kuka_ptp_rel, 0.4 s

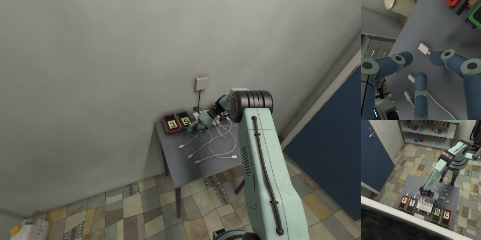R joints 22 57 68 47 84 41, 540 -47 80, -9 79 -61, 5 -61 -79, 26, tips 0 -21 147, 18 11 147, -18 11 146. Torso joints 279. Base. Camera 50 184 713, 68 -23 -70, -32 -95 0

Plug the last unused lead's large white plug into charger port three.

PTP_REL {A1 -1.47, A2 4.68, A3 -6.80, A4 -2.72, A5 4.17, A6 -1.38}
GRIP(26.1)
